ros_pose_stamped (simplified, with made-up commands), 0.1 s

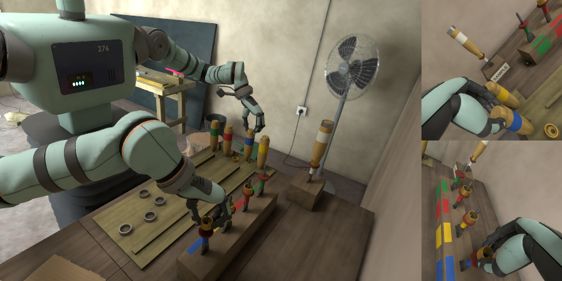R 579 -64 143, -2 2 -100, 76 65 0, 16, tips 13 25 105, 20 52 106, 6 53 105. L 422 360 130, 1 0 -100, -100 0 -1, 16, tips 13 -24 104, 20 -53 105, 5 -53 105. Base. Camera 775 -315 491, -54 69 -48, 77 64 5
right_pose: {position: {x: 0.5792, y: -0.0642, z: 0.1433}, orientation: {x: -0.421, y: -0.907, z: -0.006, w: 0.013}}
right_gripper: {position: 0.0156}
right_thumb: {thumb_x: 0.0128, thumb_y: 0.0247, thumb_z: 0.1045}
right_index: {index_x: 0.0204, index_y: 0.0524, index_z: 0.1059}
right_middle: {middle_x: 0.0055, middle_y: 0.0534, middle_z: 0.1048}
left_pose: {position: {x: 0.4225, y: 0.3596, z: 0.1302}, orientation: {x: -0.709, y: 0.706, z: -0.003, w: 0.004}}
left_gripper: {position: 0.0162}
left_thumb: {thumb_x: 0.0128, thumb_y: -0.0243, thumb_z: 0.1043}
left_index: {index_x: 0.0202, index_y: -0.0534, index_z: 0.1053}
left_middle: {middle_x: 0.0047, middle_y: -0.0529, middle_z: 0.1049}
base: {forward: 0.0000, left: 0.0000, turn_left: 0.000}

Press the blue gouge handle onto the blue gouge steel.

right_pose: {position: {x: 0.5795, y: -0.0638, z: 0.1337}, orientation: {x: -0.421, y: -0.907, z: -0.006, w: 0.013}}
right_gripper: {position: 0.0008}
right_thumb: {thumb_x: 0.0154, thumb_y: 0.0376, thumb_z: 0.1006}
right_index: {index_x: 0.0188, index_y: 0.0441, index_z: 0.1032}
right_middle: {middle_x: 0.0053, middle_y: 0.0493, middle_z: 0.1032}
left_pose: {position: {x: 0.4226, y: 0.3595, z: 0.1301}, orientation: {x: -0.709, y: 0.706, z: -0.003, w: 0.004}}
left_gripper: {position: 0.0012}
left_thumb: {thumb_x: 0.0147, thumb_y: -0.0402, thumb_z: 0.0993}
left_index: {index_x: 0.0189, index_y: -0.0456, index_z: 0.1031}
left_middle: {middle_x: 0.0049, middle_y: -0.0458, middle_z: 0.1021}
